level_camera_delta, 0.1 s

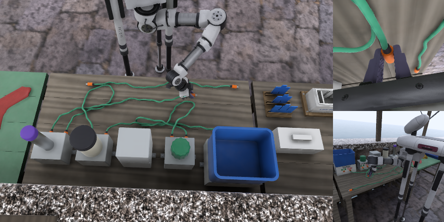R 167 1274 653, 50 86 2, -3 0 100, 18. Base. Camera 2139, 1 92 40, 100 -2 0

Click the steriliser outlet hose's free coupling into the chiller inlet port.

R478475459500517500482 B500500500
